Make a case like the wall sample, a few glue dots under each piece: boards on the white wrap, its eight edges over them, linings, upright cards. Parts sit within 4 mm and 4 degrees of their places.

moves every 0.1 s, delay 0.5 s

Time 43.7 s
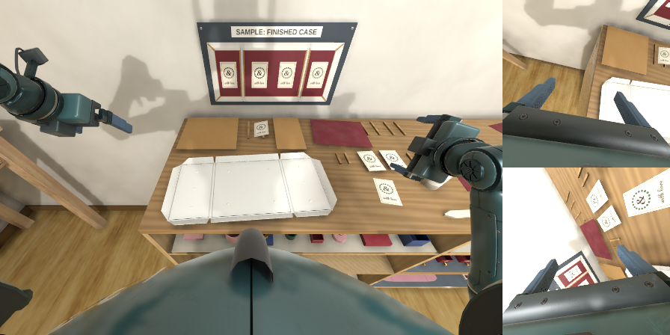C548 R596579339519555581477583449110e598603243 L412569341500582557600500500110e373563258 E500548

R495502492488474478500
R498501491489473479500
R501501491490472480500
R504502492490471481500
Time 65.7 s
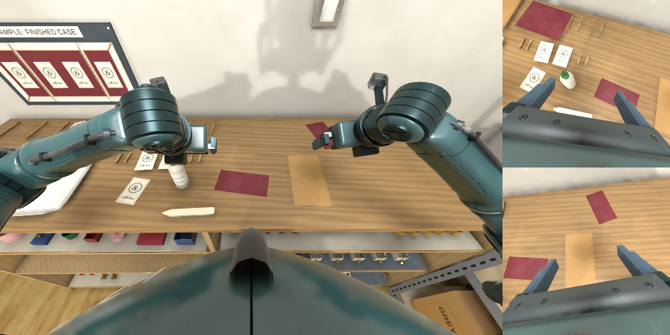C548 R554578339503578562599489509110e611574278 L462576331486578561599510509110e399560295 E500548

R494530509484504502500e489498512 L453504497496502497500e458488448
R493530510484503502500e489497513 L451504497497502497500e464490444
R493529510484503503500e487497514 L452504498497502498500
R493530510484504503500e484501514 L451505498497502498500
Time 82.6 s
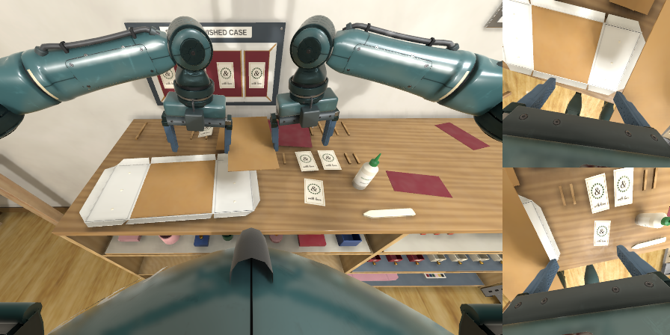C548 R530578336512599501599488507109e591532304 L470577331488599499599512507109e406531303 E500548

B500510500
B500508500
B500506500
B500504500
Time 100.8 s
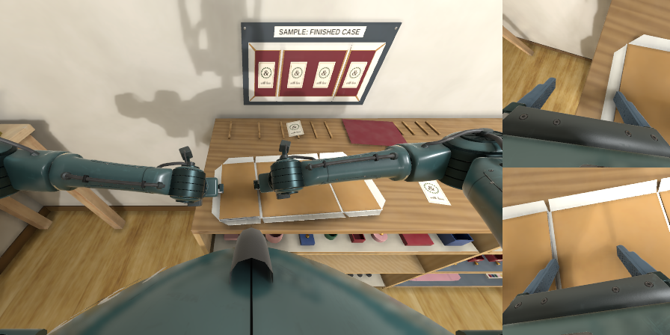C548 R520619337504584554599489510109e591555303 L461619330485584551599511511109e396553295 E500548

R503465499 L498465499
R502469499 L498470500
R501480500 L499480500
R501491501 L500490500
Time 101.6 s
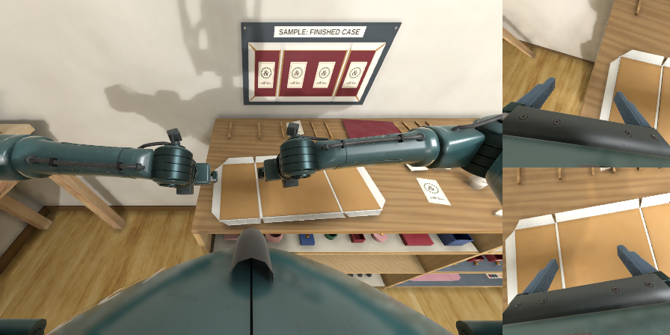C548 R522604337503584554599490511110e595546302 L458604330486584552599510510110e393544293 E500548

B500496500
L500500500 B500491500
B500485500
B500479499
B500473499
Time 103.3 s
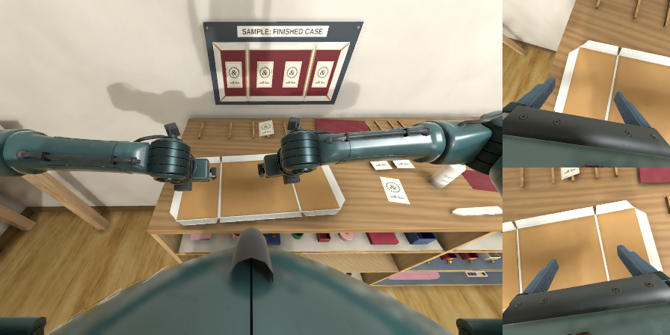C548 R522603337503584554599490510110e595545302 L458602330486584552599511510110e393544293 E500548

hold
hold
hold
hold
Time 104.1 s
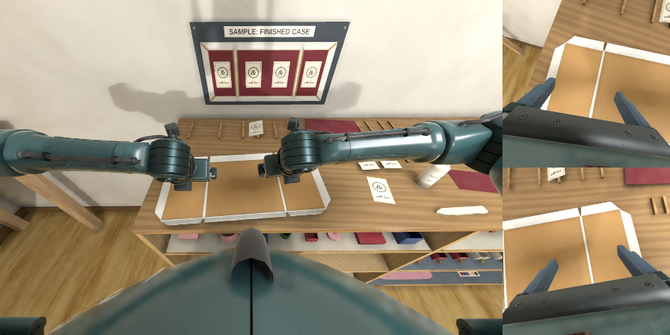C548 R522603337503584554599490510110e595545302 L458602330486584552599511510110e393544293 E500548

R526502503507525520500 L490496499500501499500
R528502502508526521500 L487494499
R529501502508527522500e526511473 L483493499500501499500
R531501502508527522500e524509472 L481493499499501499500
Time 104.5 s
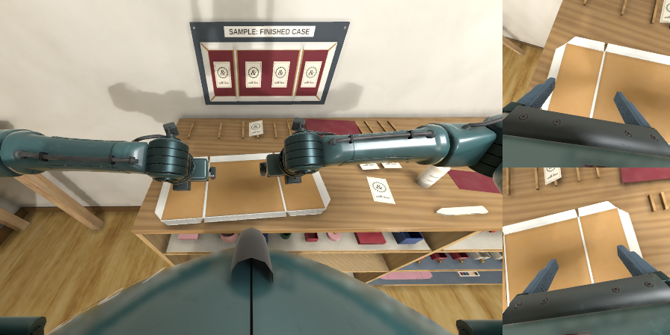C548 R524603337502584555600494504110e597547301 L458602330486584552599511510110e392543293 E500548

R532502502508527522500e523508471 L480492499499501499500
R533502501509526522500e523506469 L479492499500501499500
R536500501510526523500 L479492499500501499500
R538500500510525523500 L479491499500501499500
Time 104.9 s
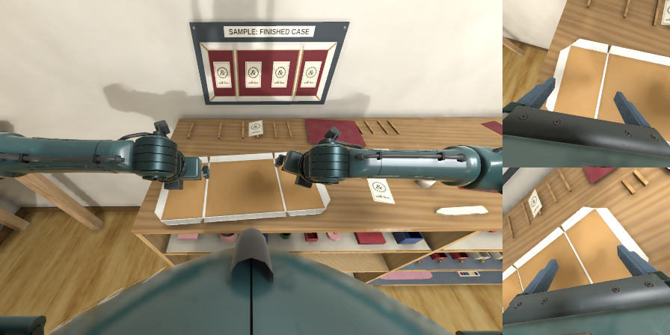C548 R534604338500578562593523471110e608553291 L453600330487584552599510509110e387542288 E500548

R539500500510525523500 L479491499499501499500
R538500500509524522500 L480492500499501499500
R529499500507518517500 L485494500500501499500
R519500500505512511500e506504482 L490496500
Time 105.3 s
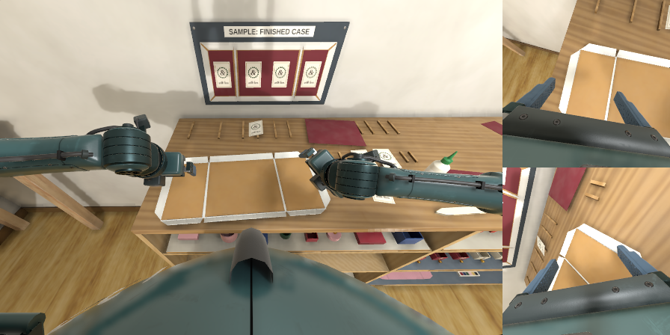C548 R550604339503569573556559442110e621556275 L444596329489585552599508508110e378540276 E500548

R514500499504509509500e503515479 L492497500
R513500499504508508500e501523475 L493497500
R514499499504508508500e499525474 L493497499500501499500
R514500500504508509500e497525473 L492497499
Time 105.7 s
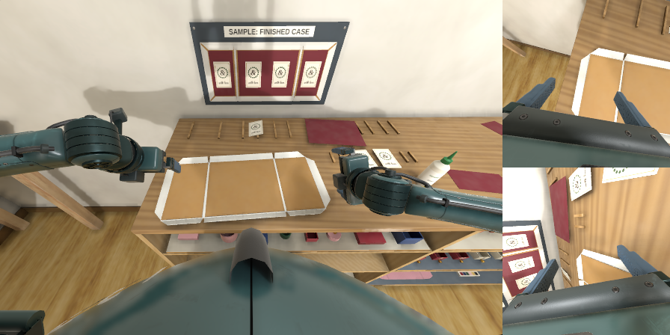C548 R565604339508561579516578439110e627556264 L436593329492586551600506506110e373539269 E500548

R515499500505508510500e494527470 L491497500
R518499499506509510500e492527468 L491497500
R519499499506509510500e490526468 L491497500
R519499499506509510500e487526470 L491496500499501499500
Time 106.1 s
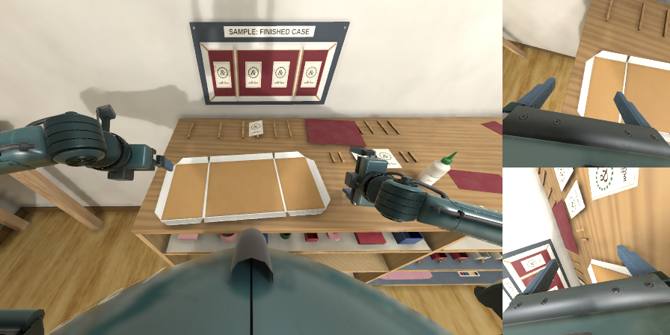C548 R572604339512557582494582444110e629561254 L432591329492586551600506505110e371538264 E500548

R524499499509512515500e479533463 L488495499
R534498498512516521500e465543455 L484494499500501499500
R542497495514520524500e453546455 L480492499500501499500
R545496493514521525500e445544465 L478491499500501499500
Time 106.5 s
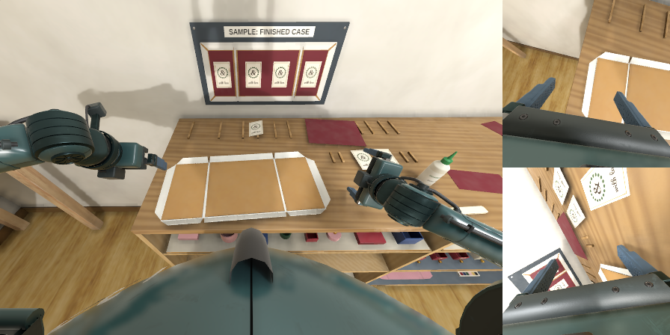C548 R579604338514553584475584451110e627572242 L429590329494586551600505504110e369538260 E500548

R545496494515519525500e442540476 L479492499500501499500
R545496494518517526500e442535486 L480492499499501499500
R544496492519516526500e446528495 L482493499499501499500
R545496491519515526500e451523506 L484494499
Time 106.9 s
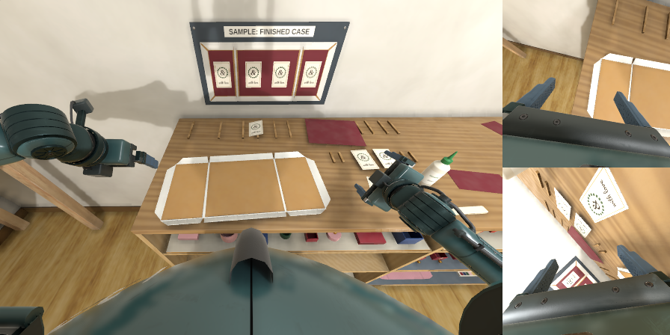C548 R592603337519545587443578473110e612591221 L422587329496586551600503503110e367537251 E500548

R544496491518514525500e456520515 L488495499500500499500
R542497492518514524500e461517523 L491496500
R533498493514511520500e469512525 L493497500500501500500
R522498495509508513500e477508522 L494498500
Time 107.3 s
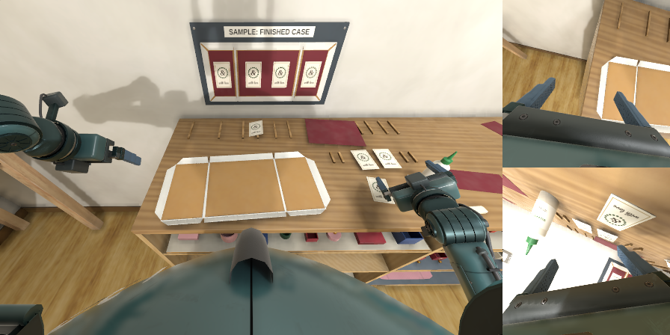C548 R609602335528535590417556504110e594603214 L414584328498586550600502501110e366537244 E500548

R512498497505505507500e486505514
Re494502506 L499500500
hold
hold
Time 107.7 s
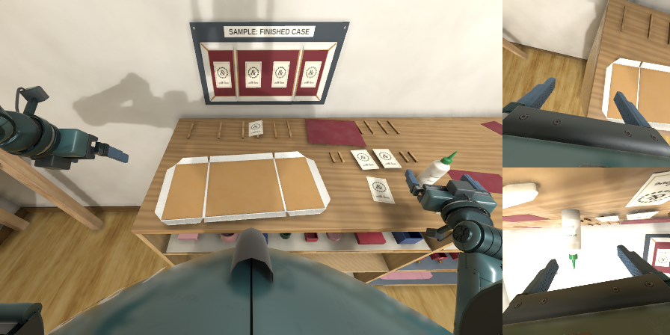C548 R628601331537522590407515534110e575612219 L409582328499587550600500501110e365537240 E500548

hold
hold
R500501501500500500465
R501503504e498501505
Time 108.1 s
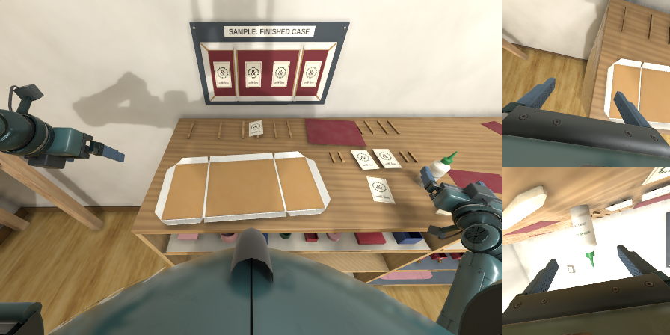C548 R634600330541519589409500542110e569614225 L407581328500587550600500500110e365537238 E500548

R503507508e496502511
R506513514e494502520
R508517520e493502526
R508517522e498501524
R508515521e505499518
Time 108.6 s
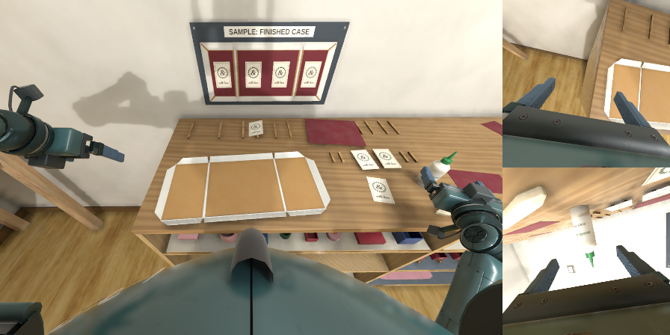C548 R634601330541519589409500542102e569614226 L407581328500587550600501500110e365537238 E500548

R509511520e509498515
R509508519e510498515
R507505515e507498512
R505503511
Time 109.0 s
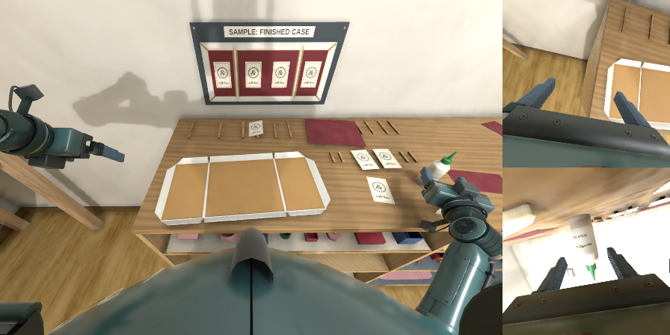C548 R637607337541519589409500542075e566615233 L407581328500587550600501500110e365537238 E500548

hold
R501500502
R500500500
R500500500500500500460
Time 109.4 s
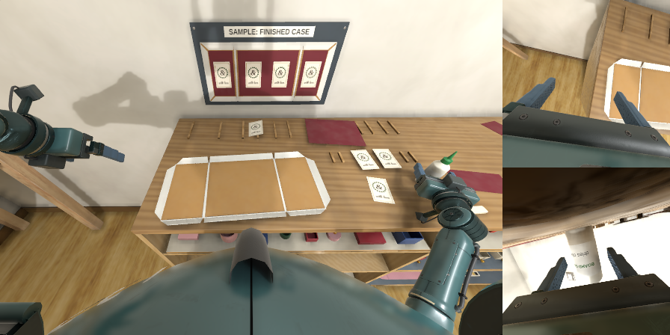C548 R641611346541519589409500541075e570614242 L407581328500587550600501500110e365537238 E500548

R500501500500500500460
R500500500500500500460
R500500500500500500460
R500500500500500500460
R500500500500500500460
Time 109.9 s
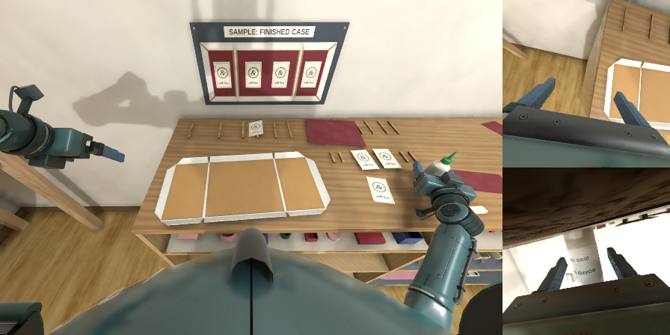C548 R641612348541519589409500541075e571614243 L407581328500587550600501500110e365538238 E500548

R500500500500500500460
hold
hold
hold
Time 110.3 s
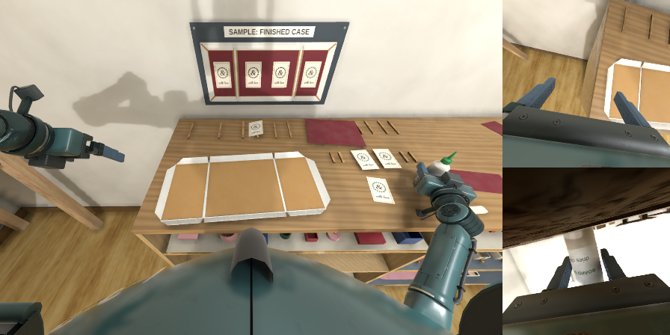C548 R641612348541519589409500541048e571614243 L407581328500587550600501500110e365538238 E500548

R500493500
R500485499
R500473499
R499466500
R499470500e497498515
R500480500e494498515
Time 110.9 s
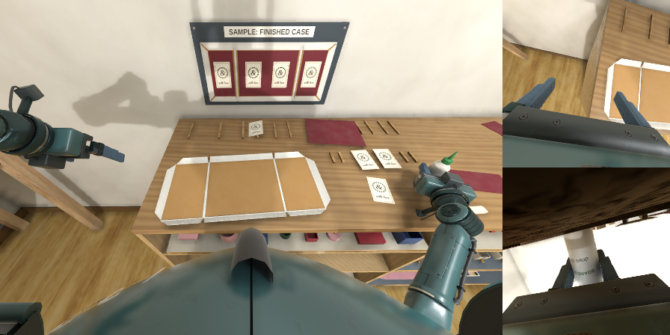C548 R641612348541520589409500541040e571614244 L407581328500587550600501500110e365538238 E500548

R501490500e495499510
R500496500e498500504
Re499500501
hold
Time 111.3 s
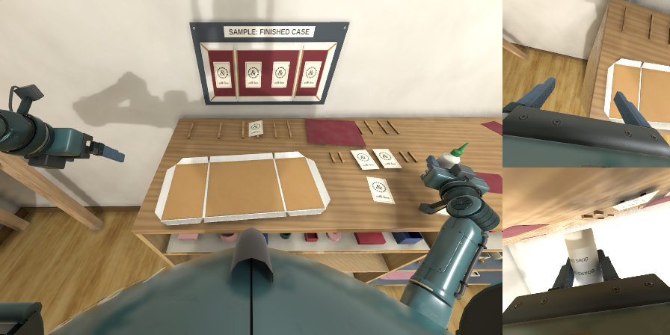C548 R641602348541519589409500541040e570613247 L407581328500587550600501500110e365538238 E500548

B500501500
B500505500
B500513501
B500521501
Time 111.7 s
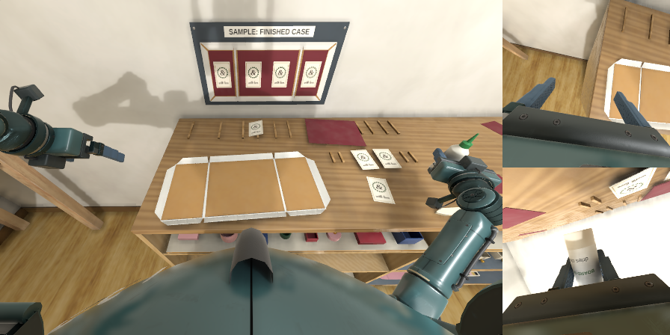C548 R641596348541520589409500542040e568613252 L407581328500587550600501500110e365538238 E500548

L498501500500500499500 B501527501
B501529501
L500500500 B500527501
B500521501
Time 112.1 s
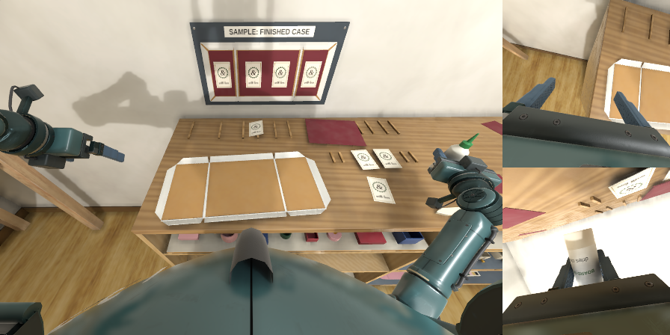C548 R641596348541519589409500542040e568613252 L407581328499587550600501500110e365538238 E500548

B500514501
hold
hold
hold
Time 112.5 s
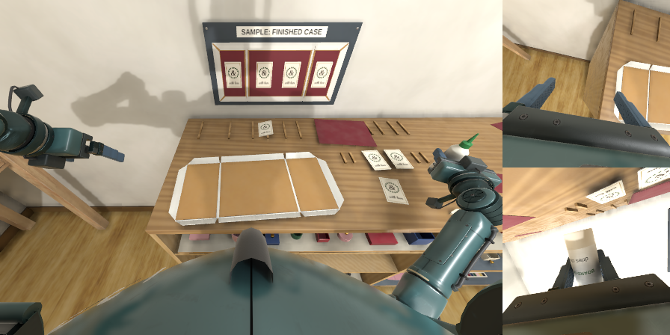C548 R641596348541519589409500542040e567613252 L407581328500587550600500500110e364537238 E500548

hold
hold
hold
hold
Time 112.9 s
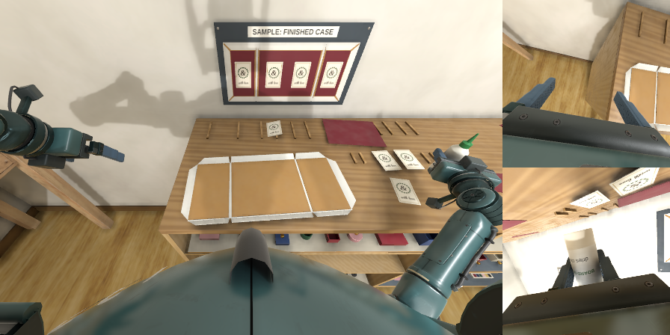C548 R641596348541519589409500542040e568613252 L407582328500587550600500500110e366538238 E500548

R494499501498497496500
R487497502496494491500
R477495503494490483500
R467494504491485476500
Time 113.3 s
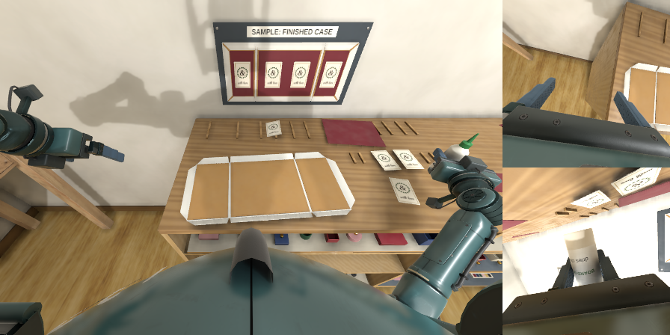C548 R641596348541519589409500542040e568613252 L407581328500587550600500500110e365538238 E500548

R462494505489482473500
R460494505489481471500e530495473
R459495504489481471500e532492476
R459497502489481471500e532489480
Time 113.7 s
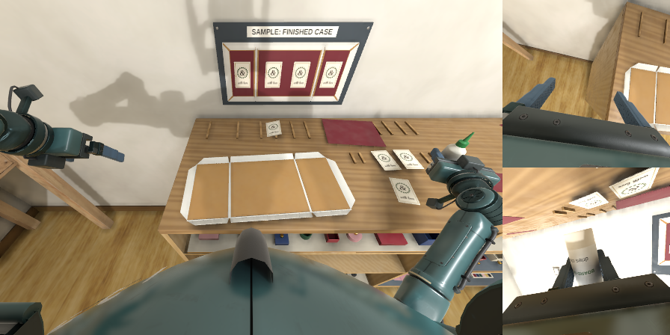C548 R639596348538519590408507537040e569613250 L407581328500587550600500500110e365538238 E500548

R460497501492481470500e532487482
R461497501496480470500
R461498500497479471500
R460500498497479470500
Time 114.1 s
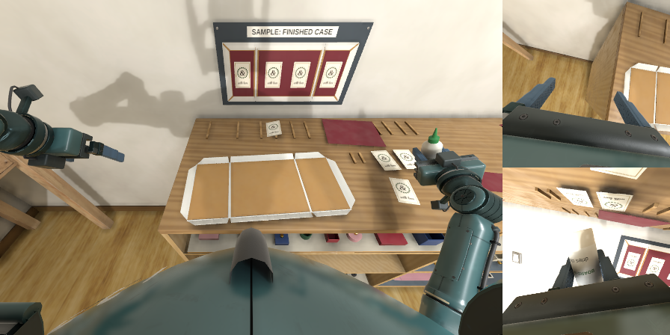C548 R621593350520522595415552506040e582612236 L407581328500587550600500500110e365538238 E500548

R461501497498480470500
R461501496499479470500
R462500495500479471500e534472500
R462500494502479471500e533470504
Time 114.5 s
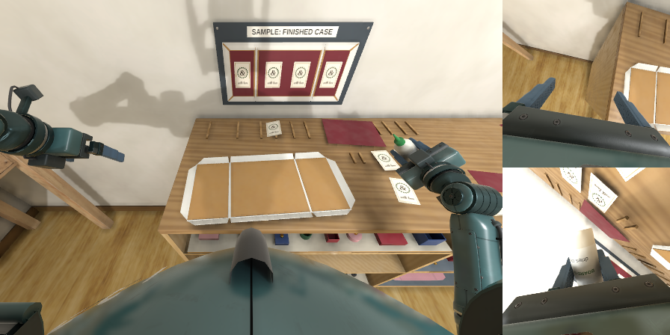C548 R604592351503527596448583478040e596605229 L407581328500587550600500500110e365538238 E500548

R462500493504478471500
R463501492506477472500
R464501492506477473500
R465502491506478473500
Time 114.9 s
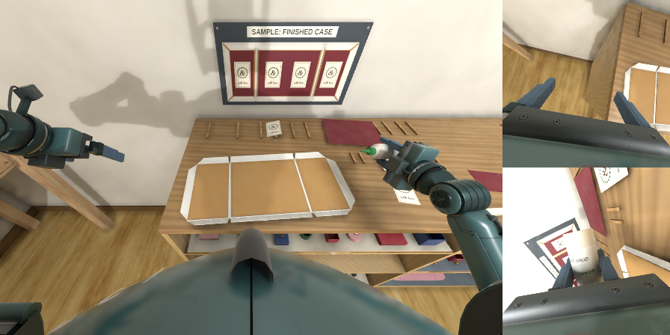C548 R589592349487531594492594468040e605598227 L407581328500587550600500500110e365538238 E500548

R465504490507478472500
R466507489509477473500
R467508488511477475500
R468510487512476476500
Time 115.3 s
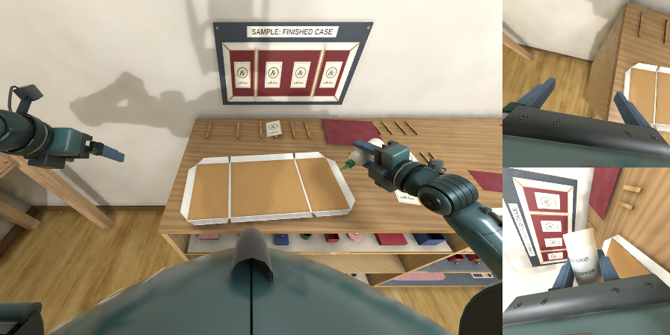C548 R572592346471535589542588479040e618586230 L407581328500587550600500500110e365538238 E500548

R468512487513476476500
R470514487514476477500
R470514487513477477500
R473513488512479479500
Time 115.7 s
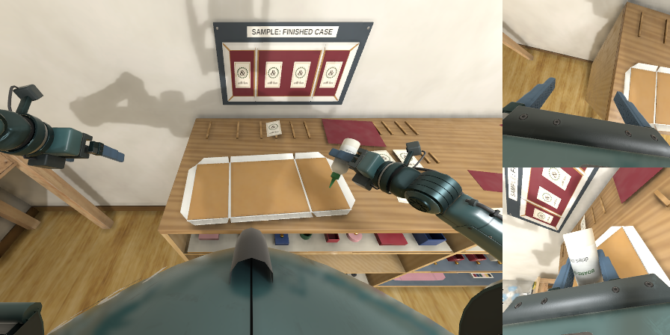C548 R557594342457540581576564509040e626575238 L407581328500587550600500500110e365538238 E500548

R480510491509483484500
R488507494506489490500
R494503497503495495500
hold
